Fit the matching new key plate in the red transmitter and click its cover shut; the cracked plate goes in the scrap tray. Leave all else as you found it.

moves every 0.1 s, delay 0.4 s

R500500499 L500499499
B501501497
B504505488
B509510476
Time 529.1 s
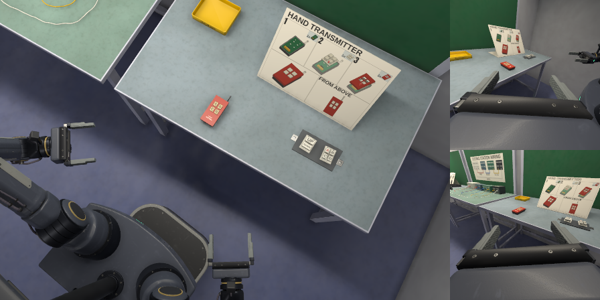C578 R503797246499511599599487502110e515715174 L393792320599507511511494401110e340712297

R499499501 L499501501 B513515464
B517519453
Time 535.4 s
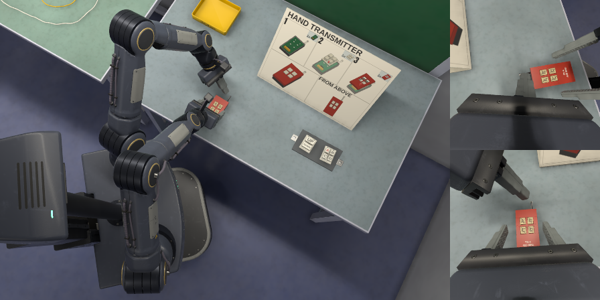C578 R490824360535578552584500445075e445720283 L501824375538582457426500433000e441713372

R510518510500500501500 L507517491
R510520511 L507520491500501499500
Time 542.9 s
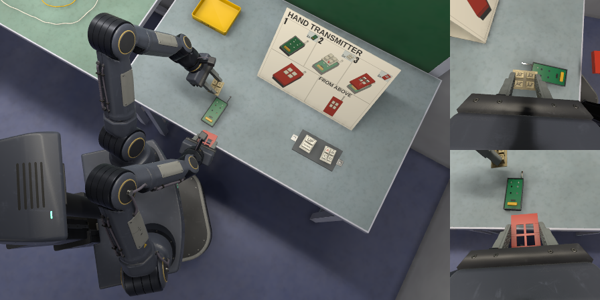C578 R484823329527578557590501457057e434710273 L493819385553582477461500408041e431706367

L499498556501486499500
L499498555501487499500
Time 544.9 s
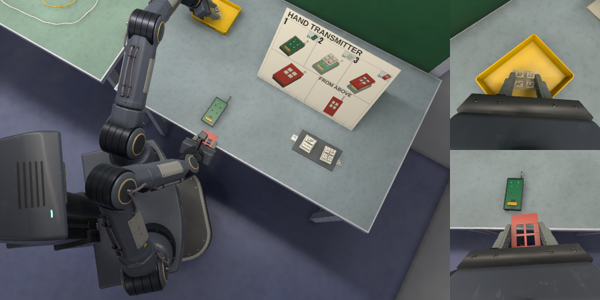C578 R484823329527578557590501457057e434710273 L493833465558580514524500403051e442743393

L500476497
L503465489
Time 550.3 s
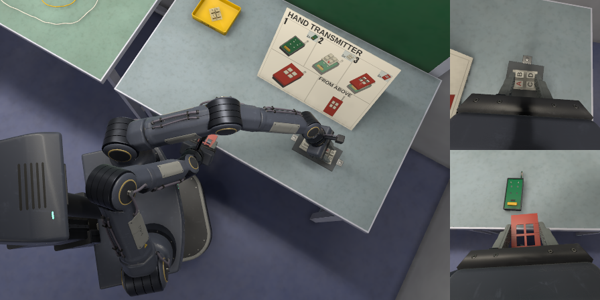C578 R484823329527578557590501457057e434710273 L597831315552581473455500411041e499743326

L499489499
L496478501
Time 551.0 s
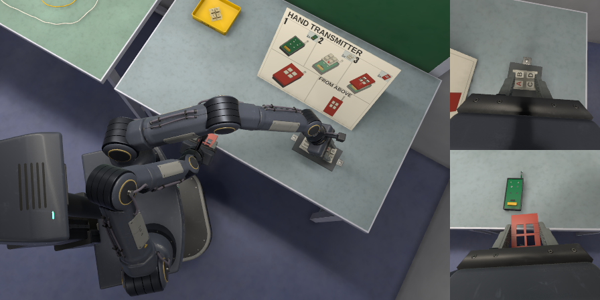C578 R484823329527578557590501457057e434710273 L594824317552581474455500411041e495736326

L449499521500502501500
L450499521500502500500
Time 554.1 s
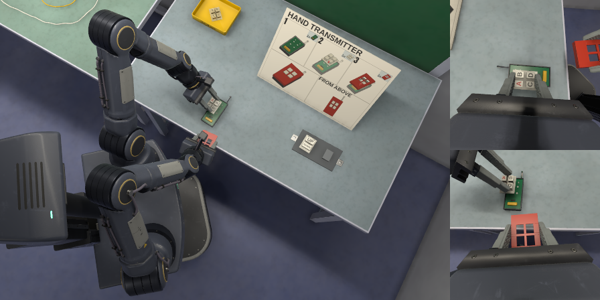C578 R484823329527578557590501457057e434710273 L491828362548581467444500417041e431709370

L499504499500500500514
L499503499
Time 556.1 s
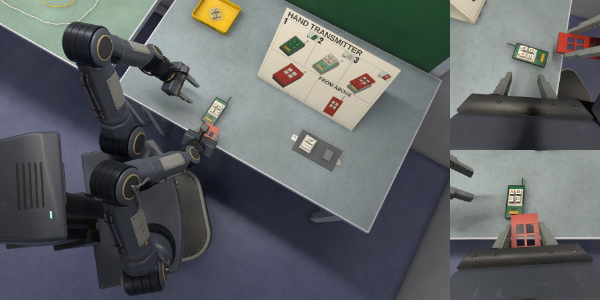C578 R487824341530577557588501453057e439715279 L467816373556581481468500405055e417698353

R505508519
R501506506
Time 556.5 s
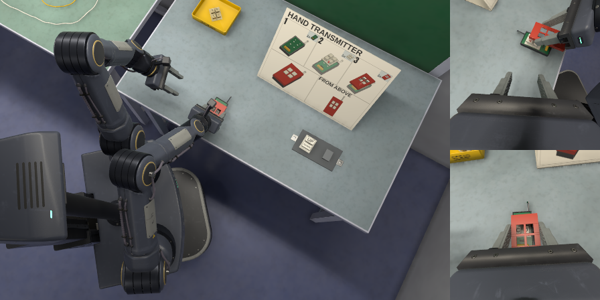C578 R493827362535575556584501446057e445725287 L459813377557581486477500403055e415696349

hold
hold
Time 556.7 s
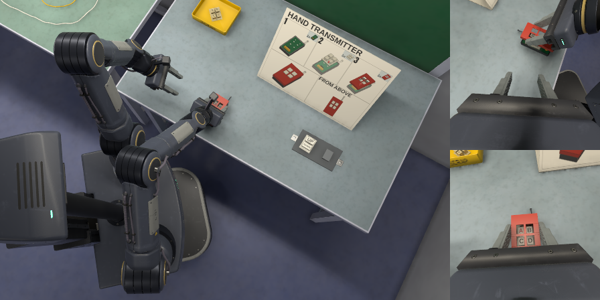C578 R494829366536575556583501445057e445727289 L459813377557581486477500403055e415696349

hold
R500502498
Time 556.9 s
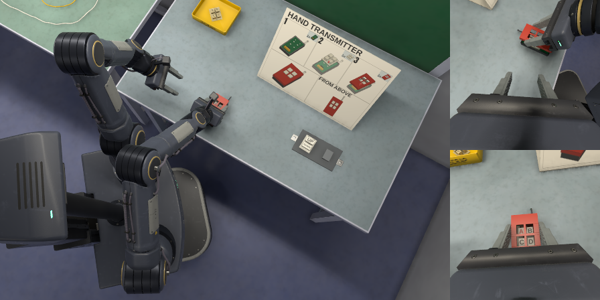C578 R494829366536574556583501445057e444727289 L458813377557581486477500403055e415696349

R499504498501500500500
R499505498
R499505498
R500505499
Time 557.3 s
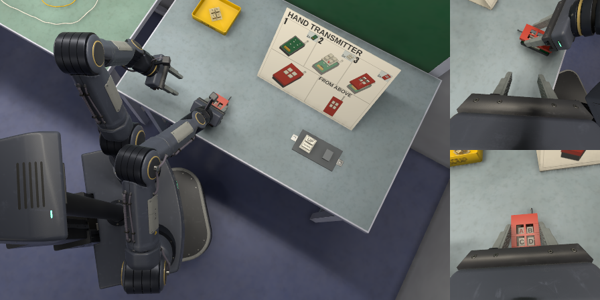C578 R494829366536574556583501445057e444727289 L459813377557581486477500403055e415696349

R500504500
R499503499
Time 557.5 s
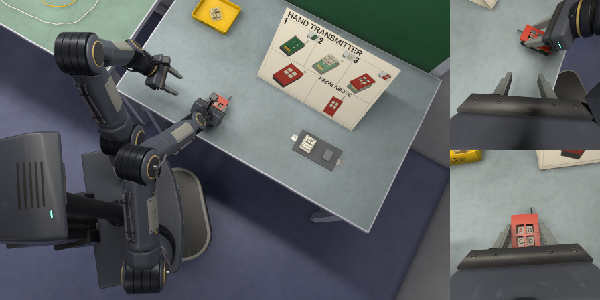C578 R494831366536574557584502445057e443729290 L459813377557581486477500403055e415696349

R499503499
hold
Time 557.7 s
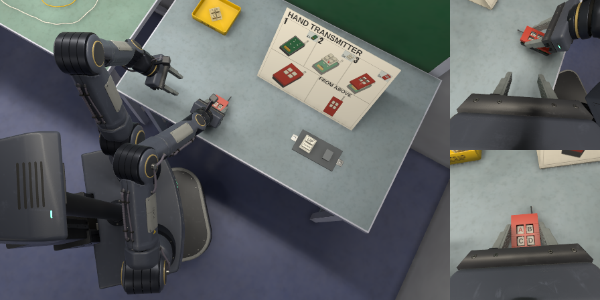C578 R494832365536574557583502445057e442730291 L458813377557581486477500403055e415696349

hold
R500504498
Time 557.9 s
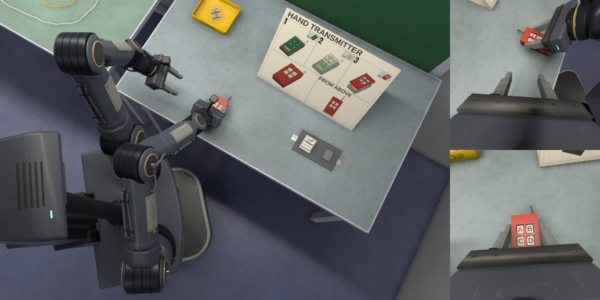C578 R494833366536574557583502445057e442730291 L459813377557581486477500403055e415696349

R500508498
R500511498
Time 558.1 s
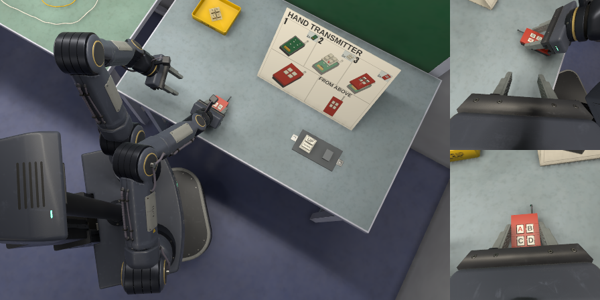C578 R494834366536574557584502445057e442731291 L458813377557581486477500403055e415696349

R500513498
R499513499
R499512499
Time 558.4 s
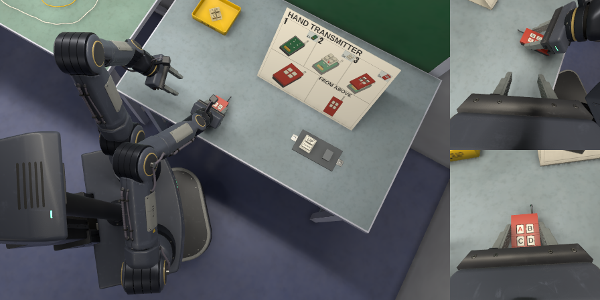C578 R494834366536574557584502445057e442731292 L458813377557581486477500403055e415696349

R499506498
R500499498
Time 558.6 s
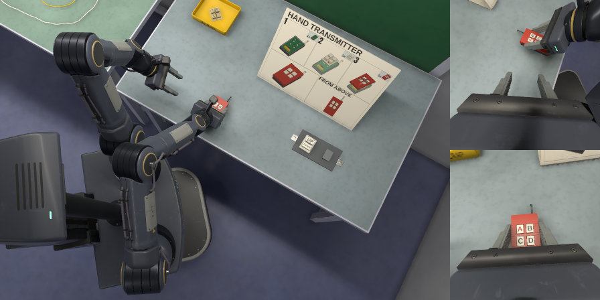C578 R494834366536574557584501445057e441732292 L458813377557581486477500403055e415696349

R500495498
R500491498
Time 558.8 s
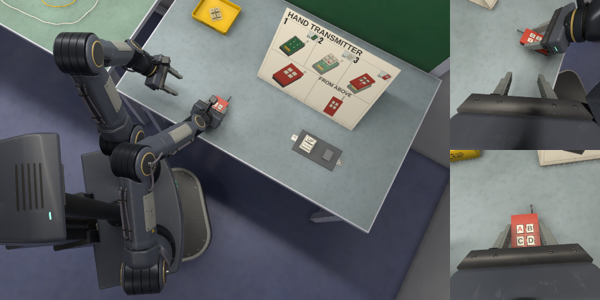C578 R494834366537573557584501445057e440732292 L458813377557581486477500403055e416696350

R499492499
hold
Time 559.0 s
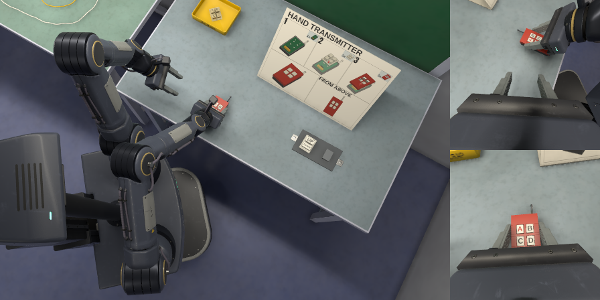C578 R494834366537573557584501445057e440732292 L458813377557581486477500403055e415696349

hold
hold
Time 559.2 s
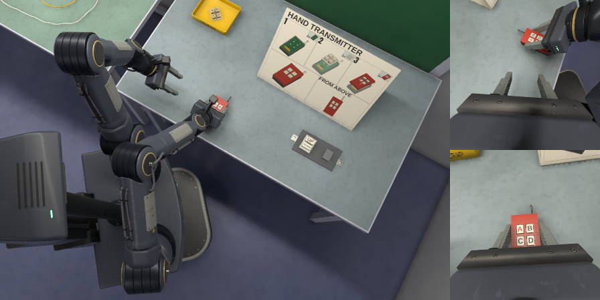C578 R494833365536574557583502445057e442730291 L458813377557581486477500403055e415696349

hold
R500502499501500499500
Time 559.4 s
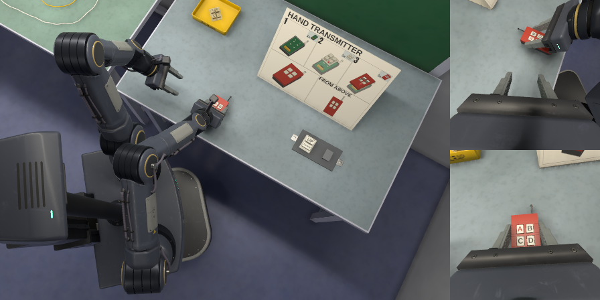C578 R494832365536574557583502445057e443729290 L459813377557581486477500403055e415696349

R500505499502500499518
R499505499
R499503499
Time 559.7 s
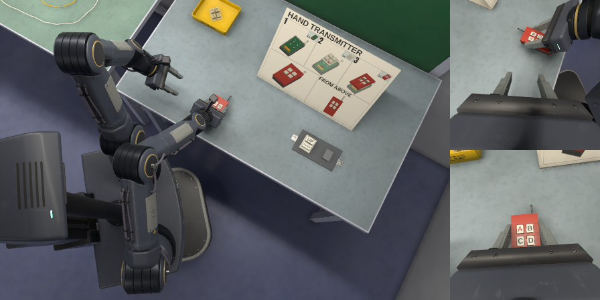C578 R494832365536574557583502445057e443729290 L459813377557581486477500403055e415696349

R500501499
hold
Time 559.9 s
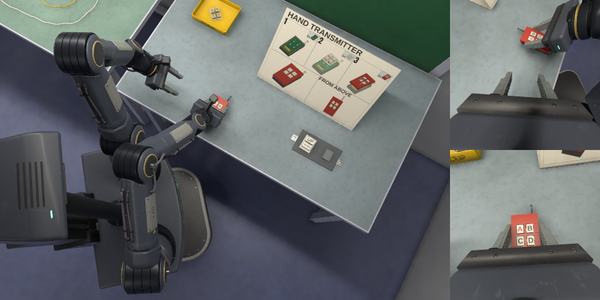C578 R494832365536573557584502445057e440731291 L459813377557581486477500403055e415696349

hold
hold
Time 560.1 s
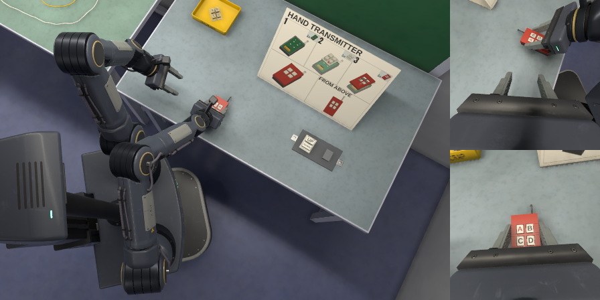C578 R494834365537573558583502445058e439732292 L458813377557581486477500403055e415696349

hold
hold
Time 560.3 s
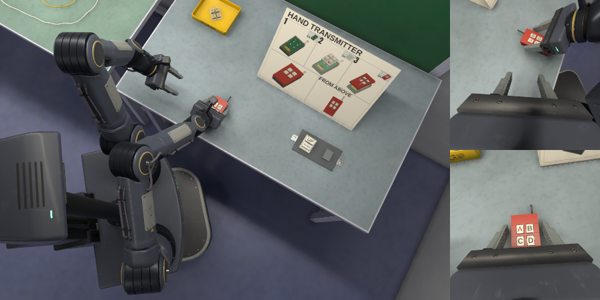C578 R494834365537573558583502445075e439732292 L459813377557581486477500403055e415696349

R499489498
R498478495
R495470483
R491466470
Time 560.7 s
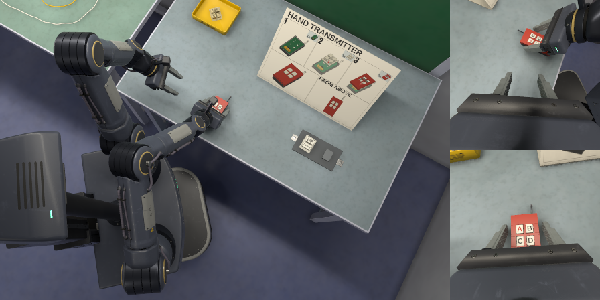C578 R494834365537573558583502445075e439732292 L458813377557581486477500403055e415696349

R488466463
R488469461
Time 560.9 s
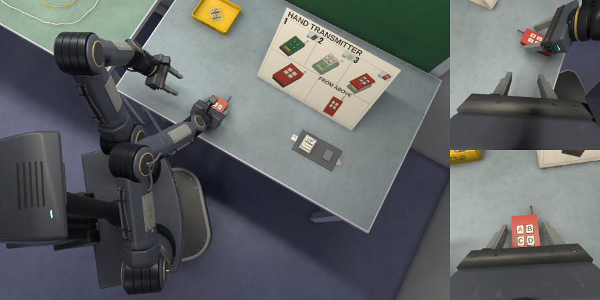C578 R494829365537573558583502445075e440728290 L459813377557581486477500403055e415696349

R491477468
R494484477
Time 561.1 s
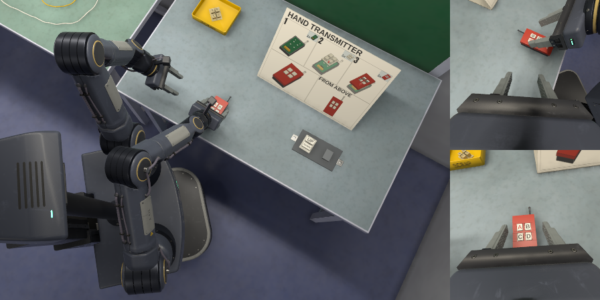C578 R492822359537573558583502445075e438721284 L459813377557581486477500403055e415696349

R497492488
hold
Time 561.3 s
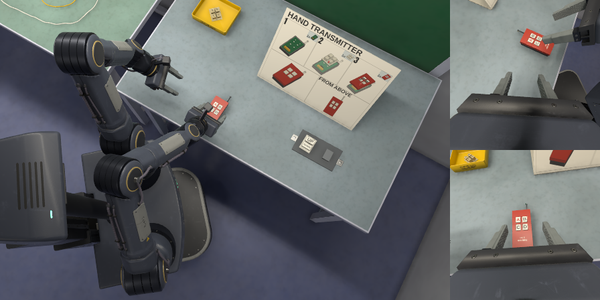C578 R489815350537573558584502445075e434714277 L458813377557581486477500403055e415696349

hold
hold
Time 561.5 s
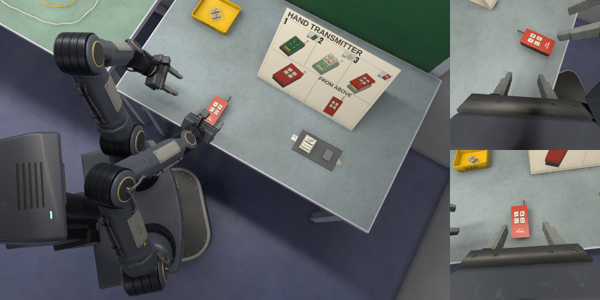C578 R488812345537573558584502445075e433710273 L458813377557581486477500403055e415696349

hold
hold
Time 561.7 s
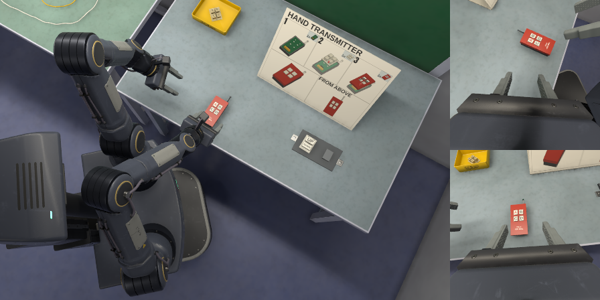C578 R488811344537573558584502445075e432709272 L458813377557581486477500403055e415696349

hold
hold
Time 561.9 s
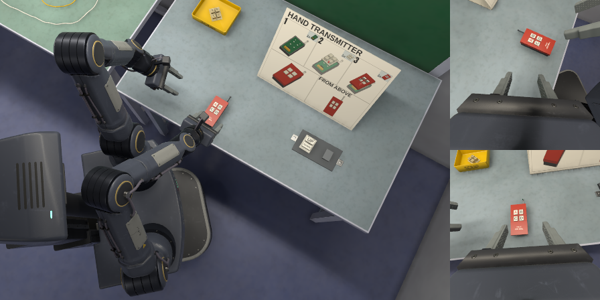C578 R488811344537573558583502445075e432709272 L458813377557581486477500403055e415696349

hold
hold
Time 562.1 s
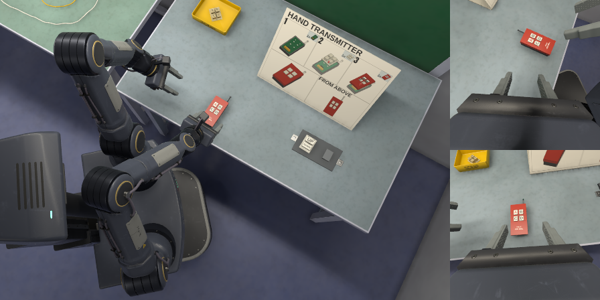C578 R488811344537573558583502445075e432709272 L458813377557581486477500403055e415696349

hold
hold
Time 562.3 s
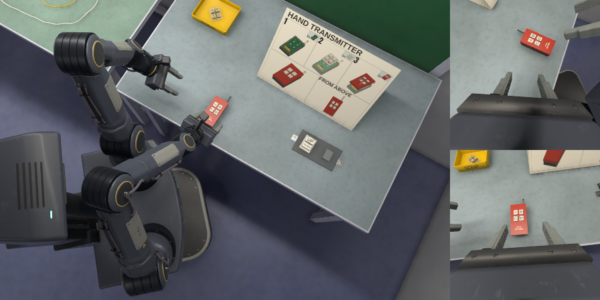C578 R488811344537573558583502445075e432709272 L458813377557581486477500403055e415696349

hold
hold
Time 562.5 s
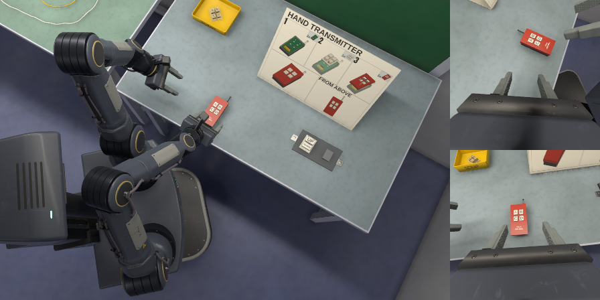C578 R488811344537573558583502445075e432709272 L458813377557581486477500403055e415696349

done
